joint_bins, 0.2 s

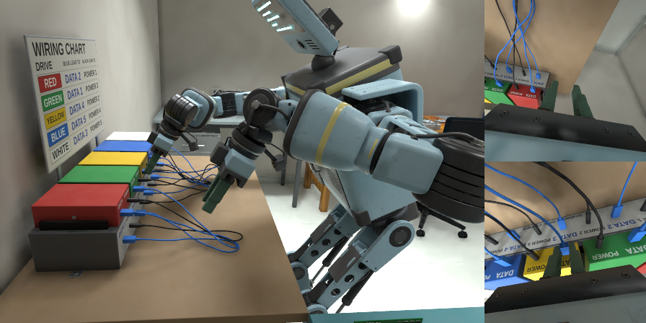R joints 107 4 -79 75 51 -87 69, 629 30 933, 48 0 -88, 0 100 0, 16. L joints 103 87 -65 131 75 -78 45, 451 391 1003, 49 1 -87, 0 100 1, 28. Torso joints 403. Base. Camera 458 948 1288, -11 -93 -34, -99 10 5

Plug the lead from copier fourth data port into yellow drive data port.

128 128 128 129 128 127 128 64 128 128 128 128 128 128 128 64 128 128 128 128
